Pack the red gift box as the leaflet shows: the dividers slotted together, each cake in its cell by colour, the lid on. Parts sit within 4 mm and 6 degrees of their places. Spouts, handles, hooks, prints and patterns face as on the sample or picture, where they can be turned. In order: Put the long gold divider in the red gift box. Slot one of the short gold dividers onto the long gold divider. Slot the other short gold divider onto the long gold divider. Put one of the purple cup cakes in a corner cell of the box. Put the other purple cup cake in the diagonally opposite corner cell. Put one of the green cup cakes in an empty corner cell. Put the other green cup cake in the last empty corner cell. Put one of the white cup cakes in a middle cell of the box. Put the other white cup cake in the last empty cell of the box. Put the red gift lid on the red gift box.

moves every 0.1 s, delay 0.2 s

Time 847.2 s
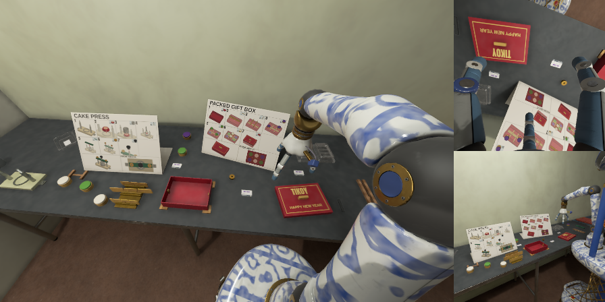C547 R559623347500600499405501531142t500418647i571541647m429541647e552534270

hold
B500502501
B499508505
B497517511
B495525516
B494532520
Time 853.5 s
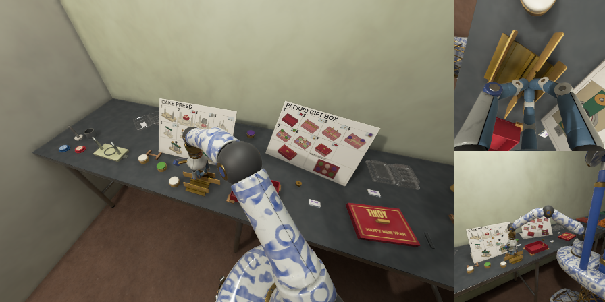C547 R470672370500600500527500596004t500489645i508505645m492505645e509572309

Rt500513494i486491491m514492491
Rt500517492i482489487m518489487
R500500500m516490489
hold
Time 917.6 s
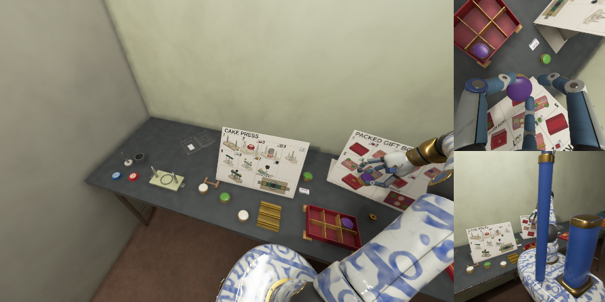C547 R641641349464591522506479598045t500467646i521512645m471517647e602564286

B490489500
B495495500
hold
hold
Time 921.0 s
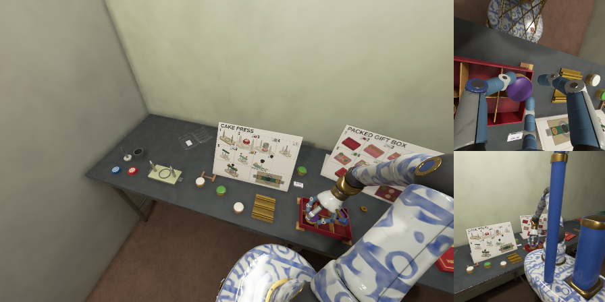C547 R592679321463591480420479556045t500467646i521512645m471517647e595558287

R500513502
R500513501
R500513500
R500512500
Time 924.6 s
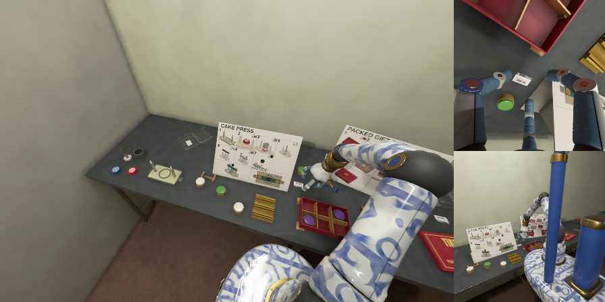C547 R603681365481598508405480524065t500459647i535520646m465520647e596569299

R511500548512493498500
R508502546512493498500
R504504539511494498500
R502509525508496498500
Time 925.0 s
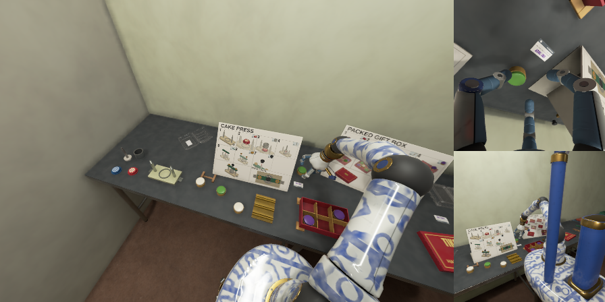C547 R607681386483596522402481510065t500459647i535520646m465520647e598579304

R500513511
R500510503
hold
R500500500
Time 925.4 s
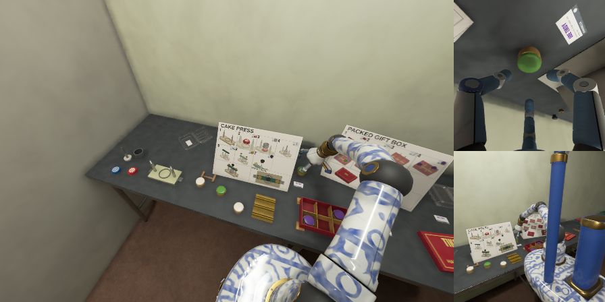C547 R608685397483594531402482501065t500459647i535520646m465520647e599588308

hold
R500500500
R499504501
R499508502
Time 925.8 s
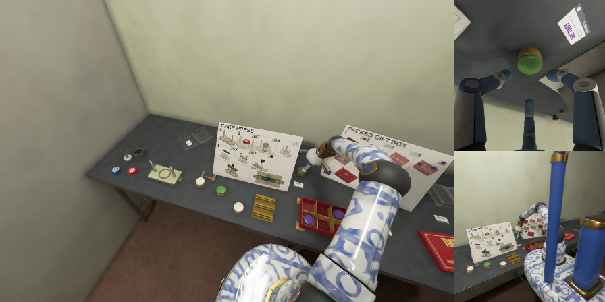C547 R608686398484593532402482502065t500459647i535520646m465520647e599588309

R499511502
R498512502
R498511502
R499509502
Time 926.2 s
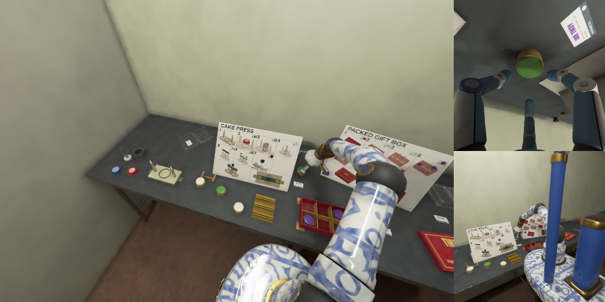C547 R608689398484593532402482502065t500459647i535520646m465520647e599591310

R499506501
hold
hold
Rt500503500i498499500m502499500
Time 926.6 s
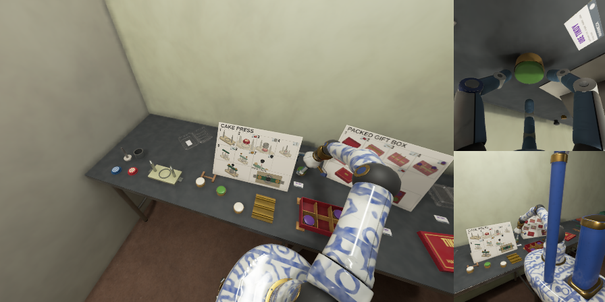C547 R607693399484593532402482502065t500459647i535520646m465520647e599594311

Rt500508500i493496500m507496500
Rt500512500i490494500m510494500
Rt500512500i490494500m511494500
Rt500501500i499500500
Rt500502498i496496498m502499498
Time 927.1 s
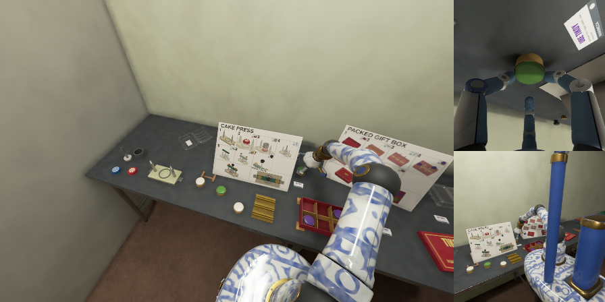C547 R607693399484593532402482502051t500467647i529518647m472516647e599594311

Rt500503498i495494497m501499498
Rt500507498i493493497m502498498
Ri494493499
Rm502499500
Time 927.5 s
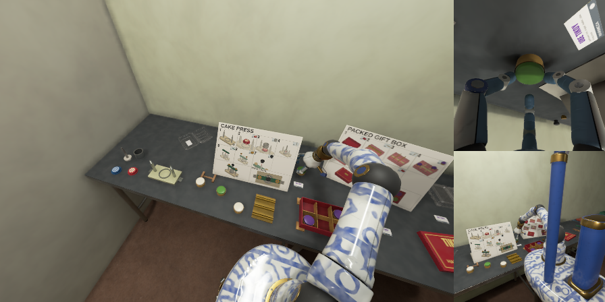C547 R607693399484593532402482502046t500467647i528518646m477513645e599594311

Ri494493498
R500498500
R500492500
R500483499
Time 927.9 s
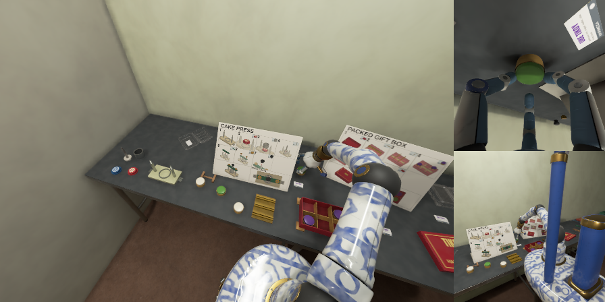C547 R607693399484593532402482502044t500468647i528518647m479512645e599594311

R501470497
R503461492
R506467477
R509479462i495492498
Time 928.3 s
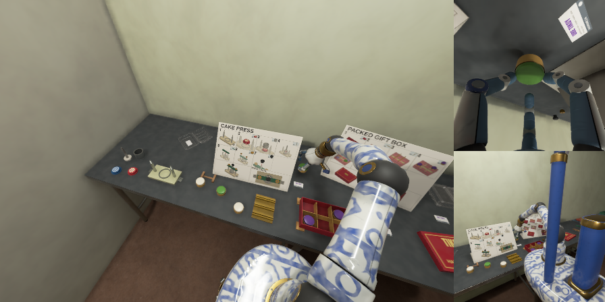C547 R608683398484593532402482501044t500467647i528518647m479512645e598589309

R503490453
R493497450
R487500449
R486500450
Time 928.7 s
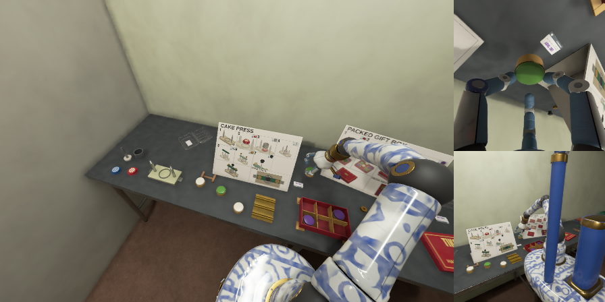C547 R610676385484593532402483502044t500467647i528518647m479512645e601574298

R486500449
R487501449
R488504451
R490506456
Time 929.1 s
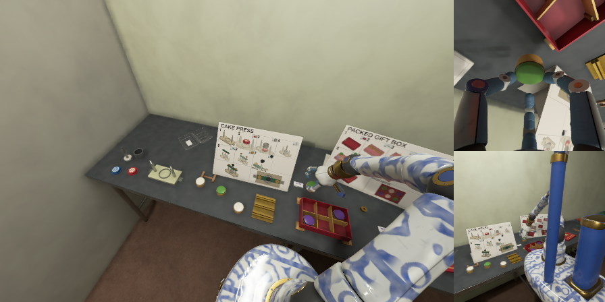C547 R603675360484593533402483502044t500467647i528518647m479512645e601561284

R493508469
R495510482
R498507493
R500502498
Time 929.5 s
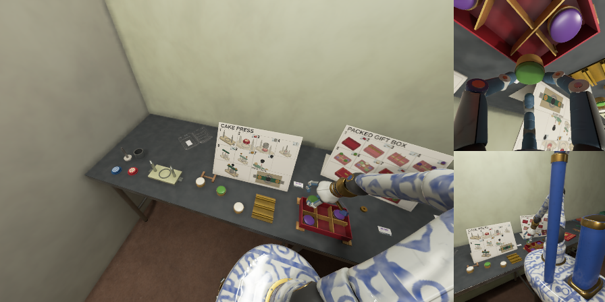C547 R599678344484593533402482502044t500467647i528518647m479512645e602556274

hold
hold
R499505500
R498511500
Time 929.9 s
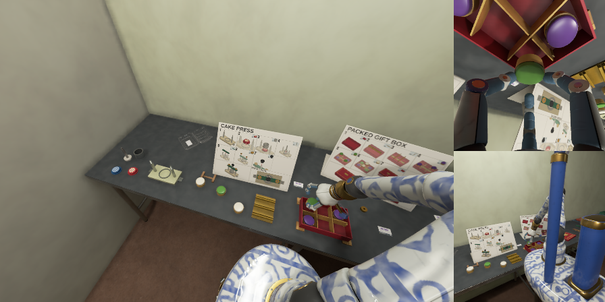C547 R599679343483593532402482501044t500467647i528518647m479512645e602556273

R499513501
R499513501
R500513500
R500512499
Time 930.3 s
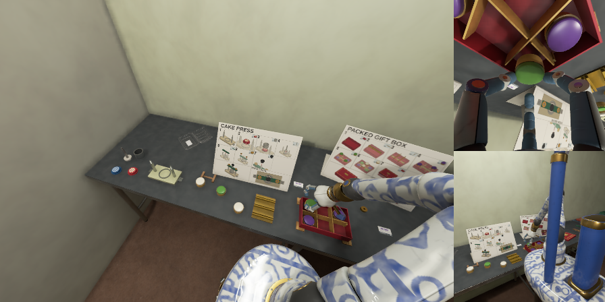C547 R598684343483593532402482501044t500467647i528518647m479512645e604559275

R500509500
R500507500t500505499i496494498
R500505500t500502500i499498500
Rt500499500i501500500
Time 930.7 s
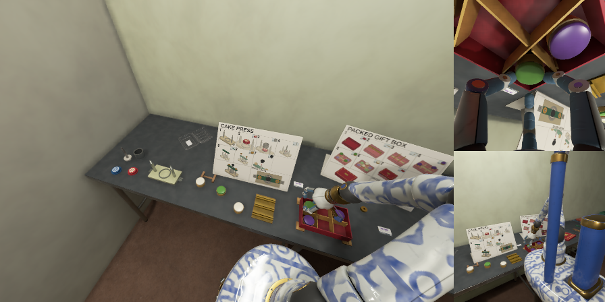C547 R599689343483593532402482501044t500467647i528518647m479512645e606562278

R500501500t500499500i501501500m499501500
Rt500498500i502501500m498501500
Rt500498499i503501500m497502500
R500499500
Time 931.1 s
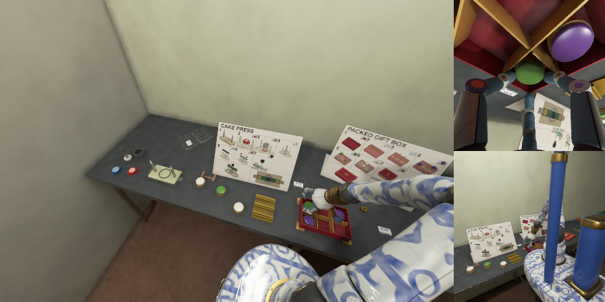C547 R599690343483593532402482501047t500465647i528519647m479512645e606563279

R500497500t500499500i504501500m498501500
R500495499i504501500
R499492499t500501500i502500500m497501500
R499490500i499499500m495503501
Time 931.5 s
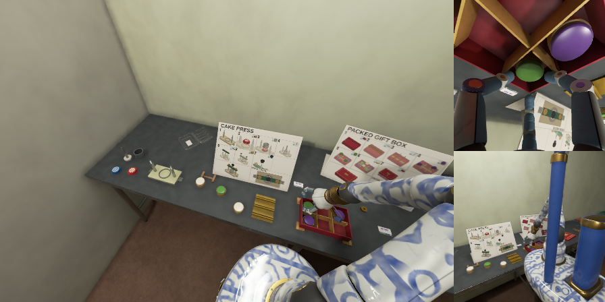C547 R599689343483593532402482501052t500464647i531519647m476514645e606563278

R500487500m495503501e494491496
R500486500e493491495
R500489500i499499500m498502501e495493495
R500492501m498501501e497496496
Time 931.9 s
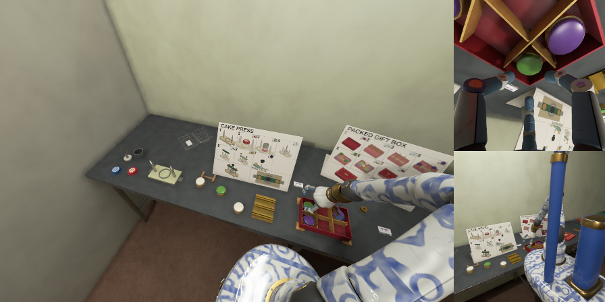C547 R598685343484593532402482502054t500464646i531519647m471516646e604560277

Re499498498
R500498500
hold
hold
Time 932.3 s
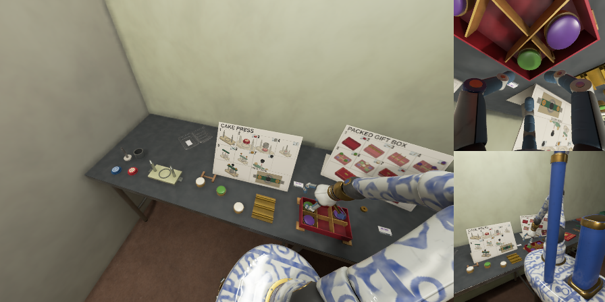C547 R598682343484593532402482501055t500464646i531518647m469518647e603557275

R500492500
R497484500
R483482503500501500500
R469487507500504500500t500497500i503501500m497502500
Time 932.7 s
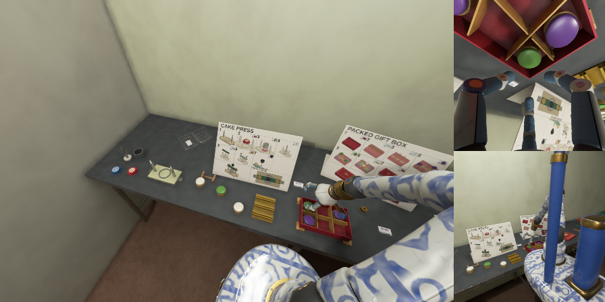C547 R598679343484593532402482502055t500464646i531518647m469518647e602556274

R462493509500510500500t500495500i505502500m495503500
R461496509500516501500t500495500
R456498510500518501500
R452499511500519500500i501501500
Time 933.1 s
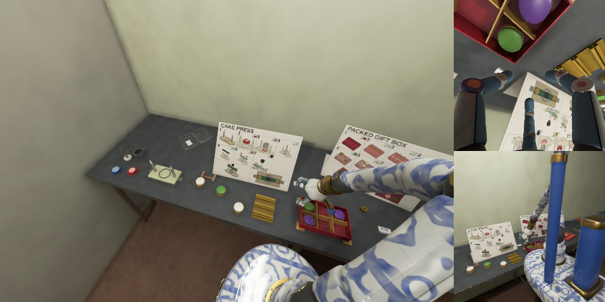C547 R585674346487593533402482512062t500461646i534519647m466519647e592550277

R447499512500519500500
R445499512500518500500
R446500511500516500500
R446500511500516500500
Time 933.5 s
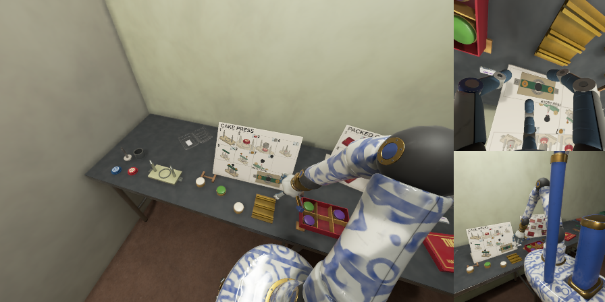C547 R565674350497593536410482539066t500459646i535520647m465520647e570544287

R447499511500516501500
R447499511500516500500
R445500511500516500500
R444500512500517500500
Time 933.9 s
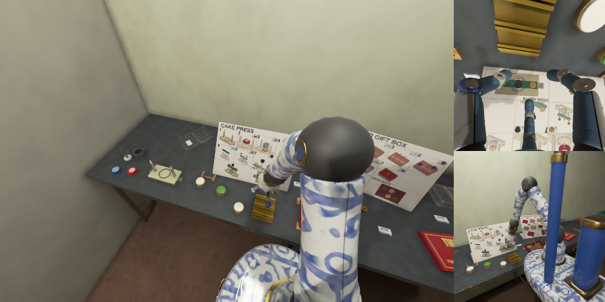C547 R544674355505593535423482561066t500459646i535520647m465520647e540544293

R445500512500518500500
R446501511500518500500e430532480
R450504510500518500500
R456506509501518500500
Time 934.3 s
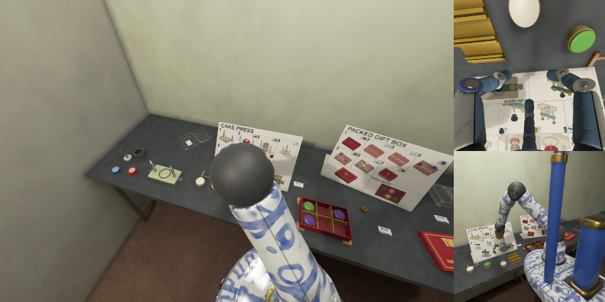C547 R521674360515594532442482579066t500459646i535520647m465520647e508553288

R462512508501514500500
R464518507500509500500
R472521505
R484520503500501500500
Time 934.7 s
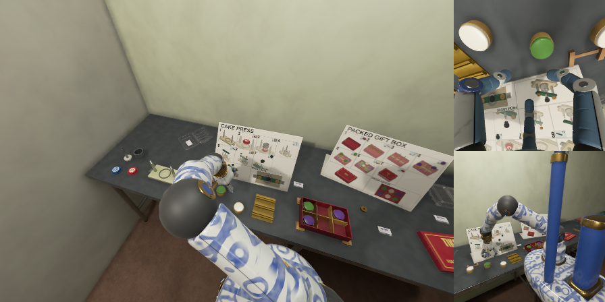C547 R503678364522593528462482591066t500459646i535520647m465520647e487568282

R495514501
R499506500
R500501500
hold
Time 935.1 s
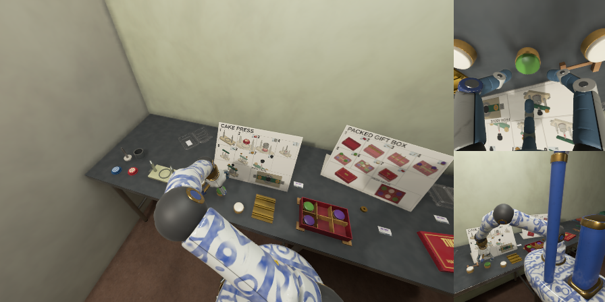C547 R497685365524593527464482592066t500459646i535520647m465520647e481578283

hold
R502502501
R506505503
R507509503
R504511502
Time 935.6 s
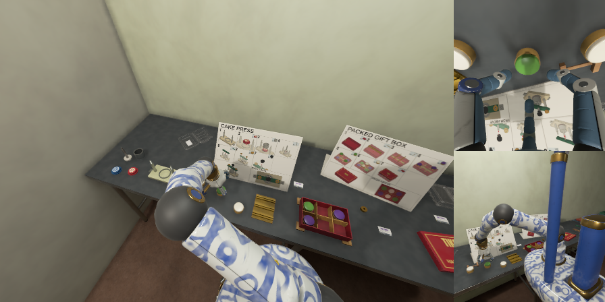C547 R497686366523593527464482591066t500459646i535520647m465520647e481578284

R501511500
R500511500
R500508500
hold
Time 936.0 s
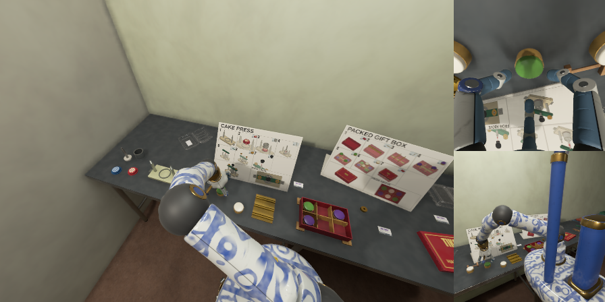C547 R499690367523593527464482591066t500459646i535520647m465520647e482580287

hold
Rt500503500i497498500m503498500
Rt500509500i492495500m508496500
Rt500512500i489494500m511494500
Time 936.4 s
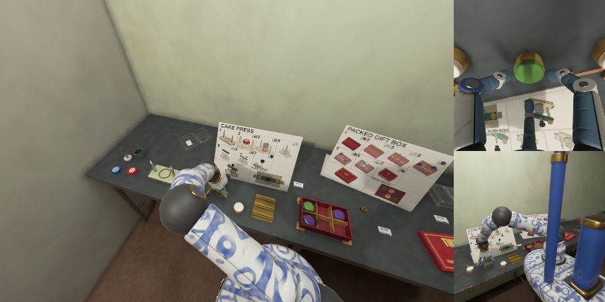C547 R499692367523593527464482591066t500459646i535520647m465520647e481581287

Rt500512500i489494500m511494500
Rt500501500i498499500m502499500
Rt500502498i495494497m502499498
Rt500502498
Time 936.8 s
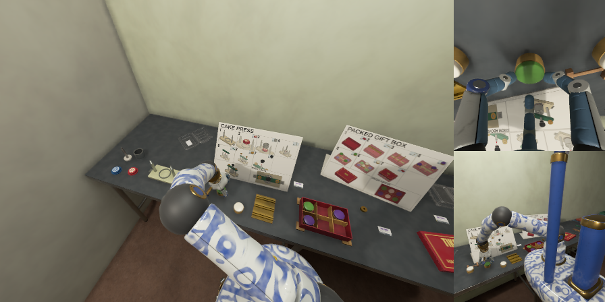C547 R499692367523593527464482591048t500468647i528518648m474515647e482581287

Rt500507498i493492497m504497498
Ri494493498
hold
hold
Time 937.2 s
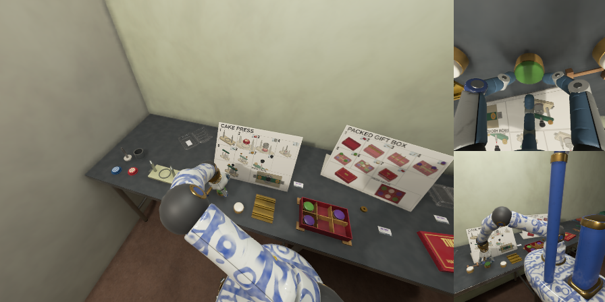C547 R499692367523593527464482591045t500467646i527517647m477513645e482581287

R500492500
R501481500
R502467499e503482488
R506457497e506476484
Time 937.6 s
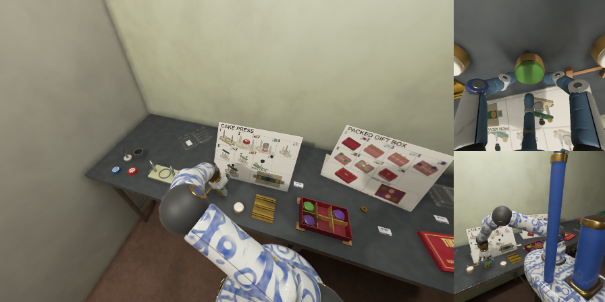C547 R499690366523593527464482591044t500467646i527518647m479512644e482580287

R514453493i494492498e511469483
R523457490500502500500e514469484
R527468490500508500500
R526479490500515499500
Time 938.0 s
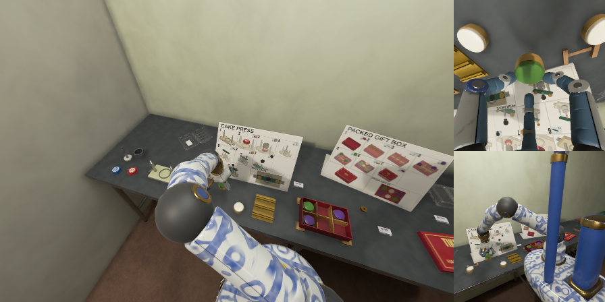C547 R503672365523593528464482591044t500467646i527518647m479512644e485570281

R528486489500519499500
R531490487499519500500
R536494485499519500500
R540497484500519500500i495491498e501500501
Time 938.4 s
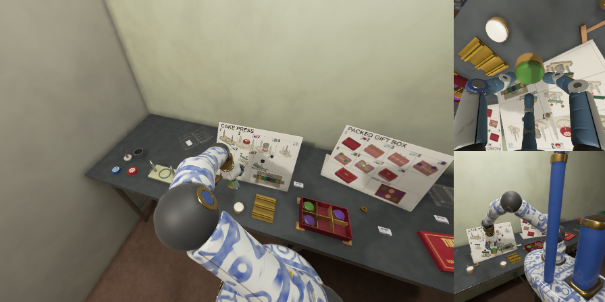C547 R515664360528593522485481597044t500467646i527518647m479512644e488563276

R540498483500519500500
R541499483500519499500
R542500483499518499500
R544500482499519500500
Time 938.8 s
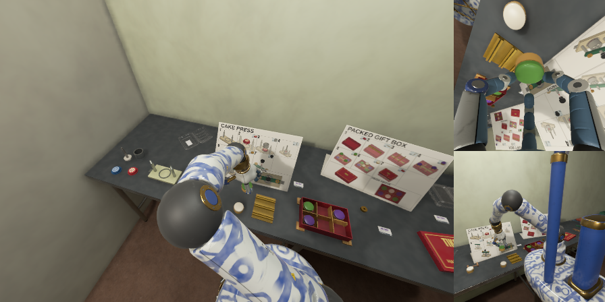C547 R532662352533594513513482597044t500467647i528517647m479512644e489562277

R544500482500519500500
R543500483500519499500e506503515
R543499483499519499500e507504517
R542499483499518500500e510503518
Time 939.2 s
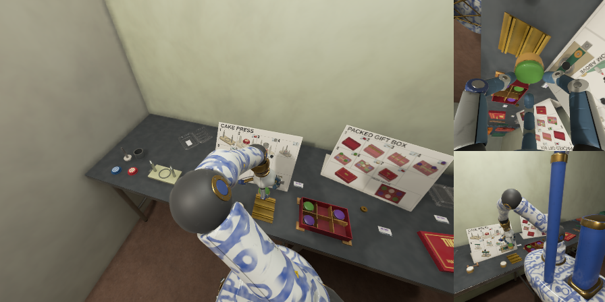C547 R551663344535594504539482590044t500467647i529517647m479512644e492561282

R543500482500518500500e513503520
R543500482500519500500e515503521
R543500482500519500500e517504523
R543499483500518500500
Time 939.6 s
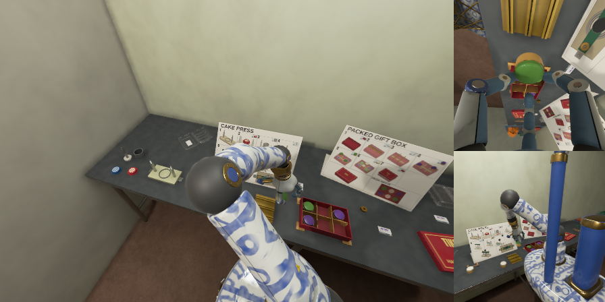C547 R569663336535594493563482576044t500467647i529517647m479512644e497562289

R543499483500518499500
R544500482500519499500
R544500482500519500500
R544499482500519500500e529510526
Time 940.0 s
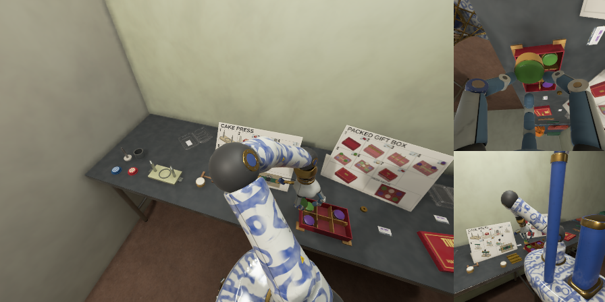C547 R588663328532593484581482555044t500467647i529517647m479512644e506564300

R542500482500518500500
R539502484500518500500
R536504485500518500500
R534506486500518499500
